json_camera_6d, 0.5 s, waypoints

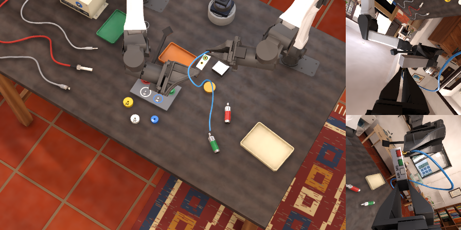R 65 -127 1691, 94 32 -8, -6 -6 -100, 21. L 105 -182 1670, -96 -19 20, -20 98 -4, 8. Camera 1799, -1 -41 -91
{"right": {"position": [0.065, -0.127, 1.691], "rotation": [0.327, -0.944, 0.040, -0.062, -0.063, -0.996], "gripper": 0.021}, "left": {"position": [0.105, -0.182, 1.670], "rotation": [0.186, 0.077, 0.980, -0.199, 0.979, -0.039], "gripper": 0.008}}

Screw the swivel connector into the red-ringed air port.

{"right": {"position": [0.067, -0.131, 1.692], "rotation": [0.308, -0.950, 0.041, -0.058, -0.062, -0.996], "gripper": 0.011}, "left": {"position": [0.106, -0.184, 1.671], "rotation": [0.189, 0.073, 0.979, -0.214, 0.976, -0.031], "gripper": 0.018}}
